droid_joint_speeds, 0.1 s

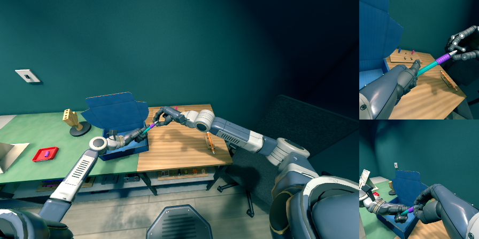R joints 40 59 -89 100 58 -26 45, 499 68 1039, -2 73 -68, 88 34 35, 4, tips 14 36 124, 24 58 126, 6 52 124, -10 43 56, -22 42 51. L joints 74 39 -88 86 99 -52 2, 479 121 919, -19 -86 -48, -98 18 6, 0, tips 54 -100 78, 23 -46 57, 5 -44 53, -12 -41 49, -29 -39 51. Torso joints 622. Base. Head -5 48. Camera 112 -6 1482, 67 -6 -74, -9 -100 0

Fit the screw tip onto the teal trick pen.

[-0.20, -0.39, 0.46, 0.19, -0.85, -0.90, 1.09, 1.00, 0.000, 0.000, 0.000, 0.000, 0.000, 0.000, 0.000, 0.000, 0.000, 0.000, 0.000, 0.000, 0.000, 0.000, 0.000, 0.00, 0.00, 0.00, 0.00, 0.00, 0.00, 0.00, 1.00, 0.000, 0.000, 0.000, 0.000, 0.000, 0.000, 0.000, 0.001, -0.009, 0.000, 0.000, -0.011, 0.000, 0.005, -0.012, 0.000, 0.000, 0.000, 0.00, 0.00, 0.00]
